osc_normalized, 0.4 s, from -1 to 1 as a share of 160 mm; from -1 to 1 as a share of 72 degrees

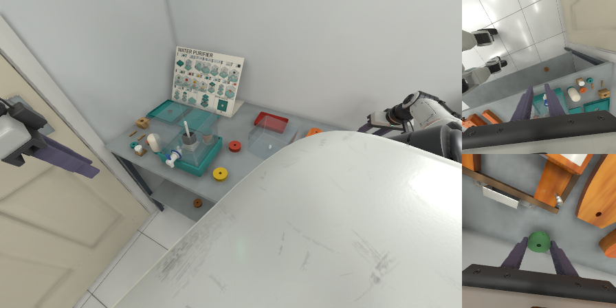R 35 -904 45, 21 -37 -91, 87 49 0, 57. L 525 -13 260, 0 -26 -97, 100 3 -1, 30. Base. Head -49 49. Camera 122 -59 570, 44 -50 -75, -75 -66 0

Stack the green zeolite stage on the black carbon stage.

[0.382, 0.209, 0.353, 0.000, 0.001, 0.106, 0.20, 0.000, 0.000, 0.000, 0.000, 0.000, 0.000, 0.53, 0.000, 0.000, 0.000, 0.000, 0.000]
